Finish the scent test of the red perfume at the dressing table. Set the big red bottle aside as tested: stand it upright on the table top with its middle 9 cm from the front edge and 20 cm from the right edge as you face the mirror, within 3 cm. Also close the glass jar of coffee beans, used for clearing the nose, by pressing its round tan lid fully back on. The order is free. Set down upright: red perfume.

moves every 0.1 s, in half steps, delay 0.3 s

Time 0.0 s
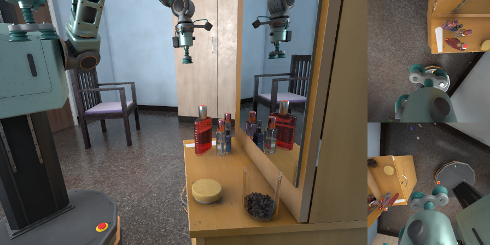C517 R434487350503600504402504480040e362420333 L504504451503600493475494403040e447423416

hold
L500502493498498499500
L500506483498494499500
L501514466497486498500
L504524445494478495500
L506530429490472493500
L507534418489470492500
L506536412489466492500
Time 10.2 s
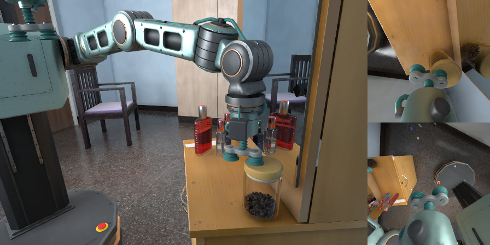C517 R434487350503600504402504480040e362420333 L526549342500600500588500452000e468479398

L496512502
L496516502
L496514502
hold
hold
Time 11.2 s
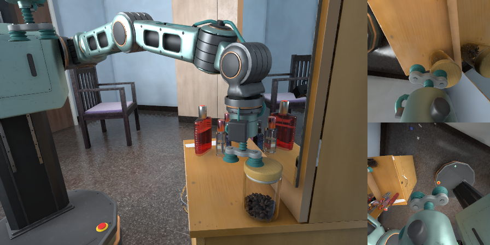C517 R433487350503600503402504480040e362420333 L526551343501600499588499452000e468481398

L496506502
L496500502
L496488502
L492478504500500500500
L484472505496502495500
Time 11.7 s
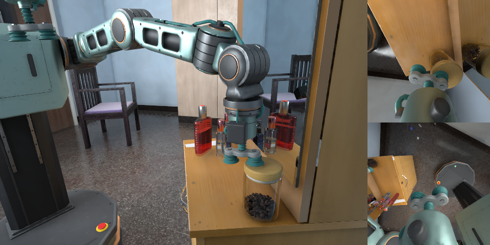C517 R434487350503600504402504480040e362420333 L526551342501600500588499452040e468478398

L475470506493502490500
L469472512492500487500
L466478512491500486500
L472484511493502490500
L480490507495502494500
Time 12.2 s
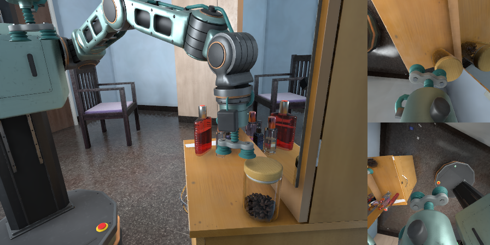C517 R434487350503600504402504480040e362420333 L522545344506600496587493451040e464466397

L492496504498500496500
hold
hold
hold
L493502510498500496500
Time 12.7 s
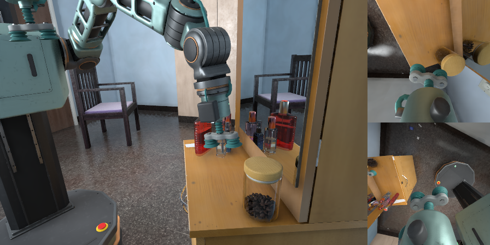C517 R433487350503600504402504480040e362420333 L516542346513599491586484451040e456452396

L486504525494500491500
L476504545491500486500e467448508
L469508564487500478500
L461514578484500471500
L457520588483500470500e459450512
L454526591481502468500e481462518
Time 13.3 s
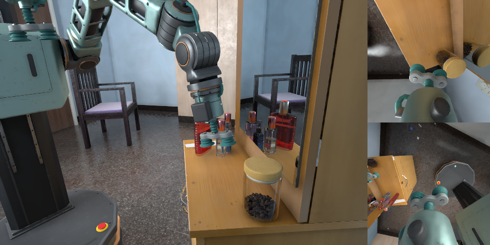C517 R434487350503600504402504480040e362420333 L514543351519597488585477452040e452446397

L455532594482500467500e502478521
L456534592482500467500e516496515
L456534589482502467500e520518497
L458532589482502467500
L464528585483500470500
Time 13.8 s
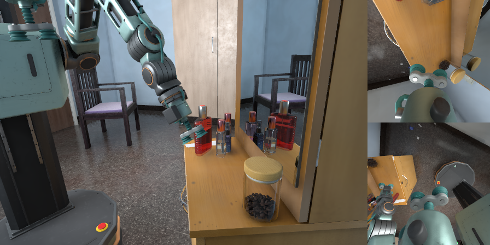C517 R433487350503600504402504480040e362420333 L502549373545585472574447458040e444434400

L479518562487500478500
L492510537492500484500
L499506524494500488500
L499504524494500491500
L499504524494500491500
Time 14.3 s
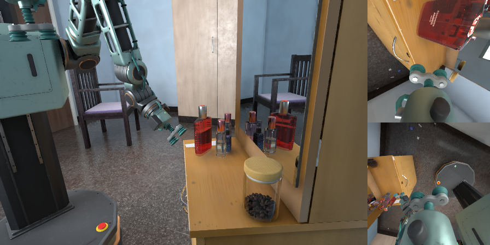C517 R434487350503600504402504480040e362420333 L493556395565565461556424467040e450444397

L500508527496500492500e531532508
L497510528496500492500e592530564
L495512524495500494500e644538625
L497510518494502495500e657554677
L507500518496500492500e636566702
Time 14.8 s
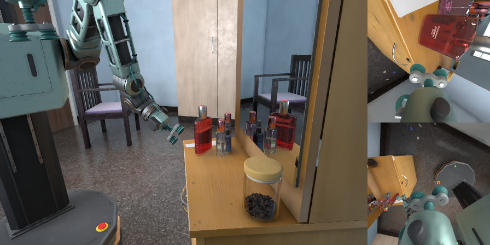C517 R433487350503600504402504480040e362420333 L492558402570557458549418471040e454452395

L513492520496500489500e585556656
L510494520496500489500
L504500518494500491500
L503502520495500494500
L503502520495500494500
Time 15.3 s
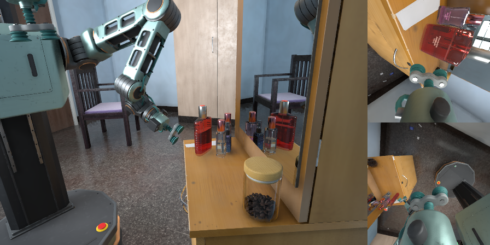C517 R434487350503600503402504480040e362419333 L492559408574551456544414474040e486464435

L504500518496500492500
L503500520496500492500
L505502534492502487500
L509504554489502482500
L511506556489500482500
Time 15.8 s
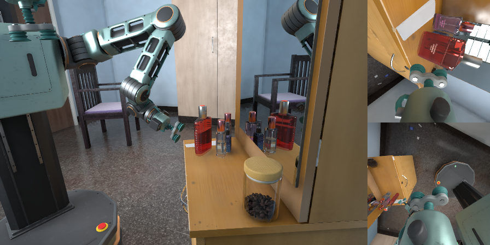C517 R434487350503600504402504480040e362419333 L494559413577544454538410478040e490469445

L508504539491500486500
L504502521494500491500
hold
hold
hold
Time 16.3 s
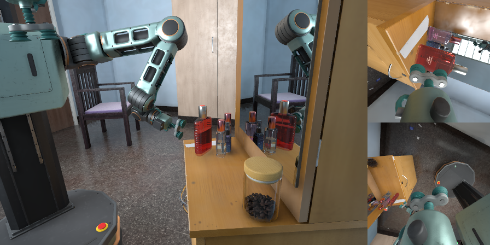C517 R434487350503600504402504480040e362419333 L496560424582529451525404485040e492477450

hold
Le497490478
Le490476440
L500498500e481474416
Le476476409
L501498498e469482407
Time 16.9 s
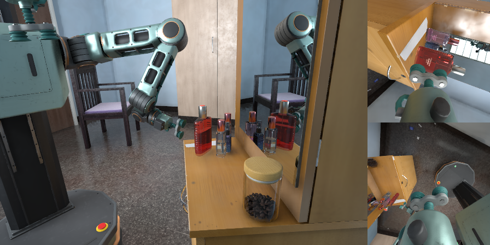C517 R434487350503600504402504480040e362419333 L496560425582527450524404486040e492478449

Le466490409
L500498500e462496411
Le458504413
L503500500501500498460e461514428
L509500494498502496500e477518460
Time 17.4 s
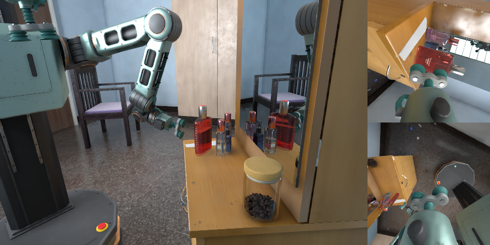C517 R434487350503600503402504480040e362419333 L496560425582527450524404486040e485473425

L516502489494506491500e494520485
L526504482489510484500e500528493
L534508475484514481500
L539508474484516478500e492550481
L538508473486514479500e465562446
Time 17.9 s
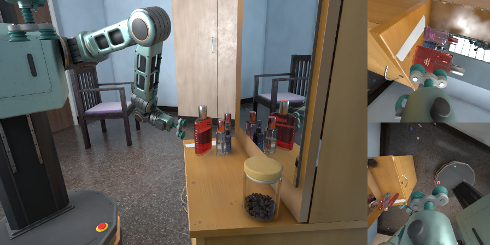C517 R433487350503600504402504480040e362420333 L497560424582524448520403487000e477476410

L533504472489510484500e463546450
L525500476493508490500
L518500486
L513500490
L508500493
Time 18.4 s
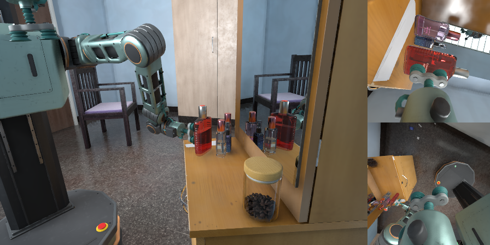C517 R434487350503600504402504480040e362420333 L507562417577503436502400499000e472489402

L505500494
hold
hold
hold
L502494501
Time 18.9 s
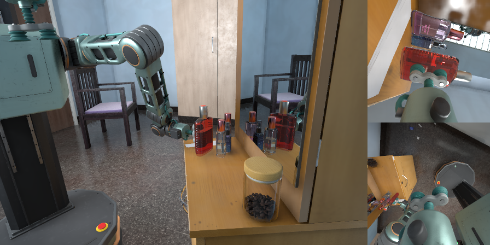C517 R433487350503600504402504480040e362420333 L510562414576500435500400500000e472490402

L502486501
L500476500
L498474499
L500482500
L500492500
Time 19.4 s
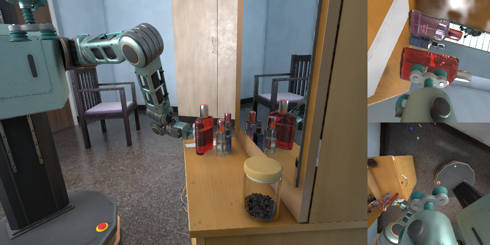C517 R434487350503600504402504480040e362420333 L510560414576501435500400500000e471488401

L500498500498500499500
hold
L498498499
L494498491
L487496480
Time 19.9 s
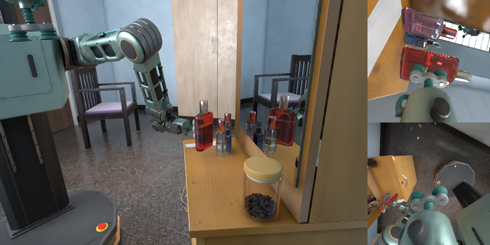C517 R434487350503600504402504480040e362420333 L510558414576500435500400500000e471486400

L476496462
L468496446
L469496434
L481496428
L502500427
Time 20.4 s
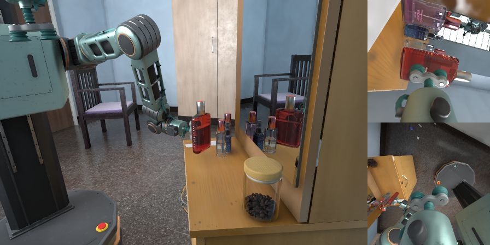C517 R434487350503600504402504480040e362420333 L507557408576500435500400500000e470483400

L523504430
L541504436
L549506442
L542510454
L530514467
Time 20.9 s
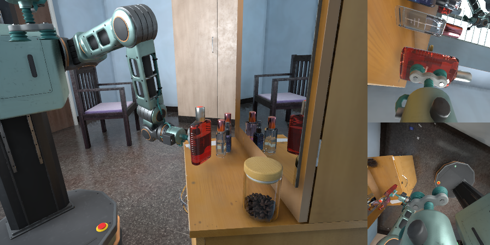C517 R434487350503600504402504480040e362420333 L507557390576499435500400500000e469476399

L518516483
L506516495
L503510500
L500506500
hold
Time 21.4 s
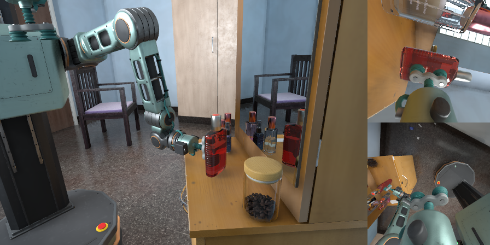C517 R434487350503600504402504480040e362420333 L515561380576500435500400500000e469478400

hold
L500506500502500501530
hold
hold
hold
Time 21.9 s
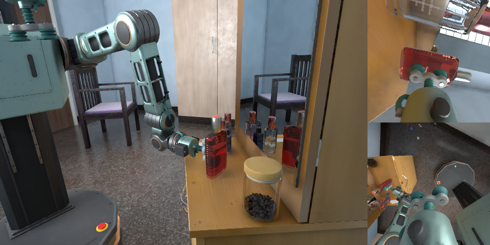C517 R433487350503600504402504480040e362420333 L515562380576499435500400500000e470479400

hold
L499498502
hold
hold
L498500503
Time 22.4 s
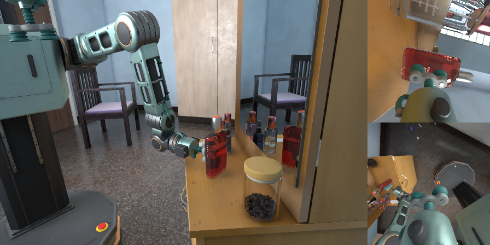C517 R434487350503600504402504480040e362420333 L515563380576500435500400500040e470479400

L487498510
L478496519502500501500
L463492532507500508500
L450488543510500513500
L444484548514500515500
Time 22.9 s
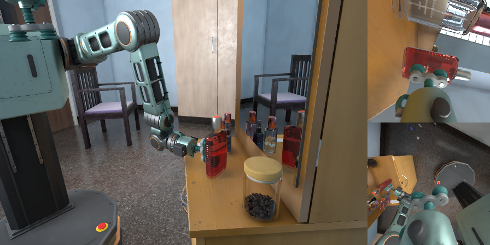C517 R434487350503600504402504480040e362420333 L514562382576500435500400500040e470479400

L444484548515500516500e470470477
L457486538512500514500e473476480
L472490524507498510500e479482484
L487496510e490492493
Le498498499
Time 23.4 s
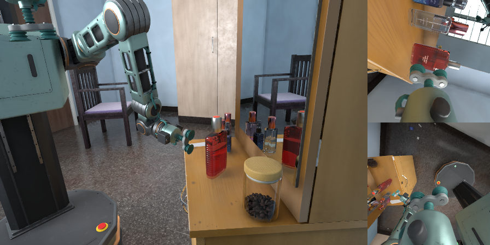C517 R433487350503600504402504480040e362420333 L500559393575517436513401489040e465472396

L500500500
hold
hold
hold
hold
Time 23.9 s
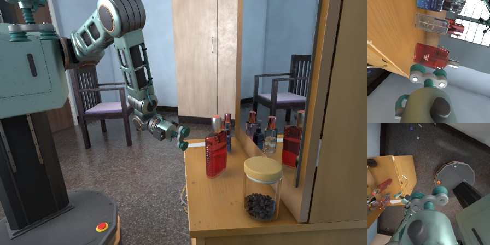C517 R434487350503600504402504480040e362420333 L498558395575521437516402487040e462470394

hold
hold
hold
hold
hold
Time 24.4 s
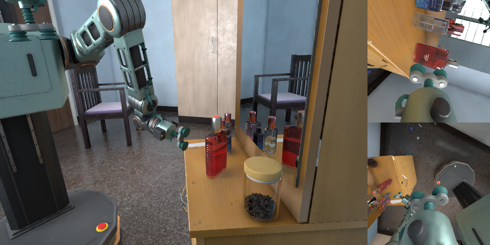C517 R434487350503600504402504480040e362420333 L498558395575521437516402487040e462470394

done
